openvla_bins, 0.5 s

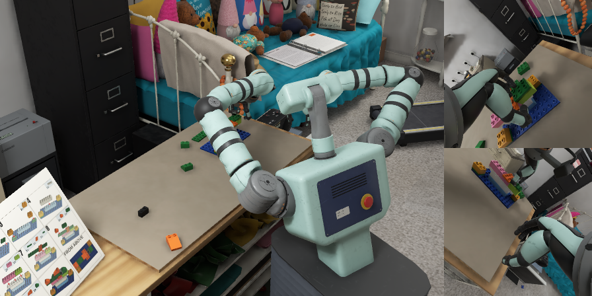R 280 -97 2045, 1 85 53, -81 -30 50, 50, tips 13 8 104, 20 71 106, 5 70 105. L 63 -112 2068, 0 85 53, 80 31 -51, 28, tips 13 -11 90, 13 -67 91, 5 -37 59. Base. Camera 1092, -1 -85 -53

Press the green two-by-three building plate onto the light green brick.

128 128 127 128 128 128 158 128 128 128 128 128 128 128 128 128 130 146 137 128 128 128 90 128 128 128 128 128 128 128 129 129 128 128 128
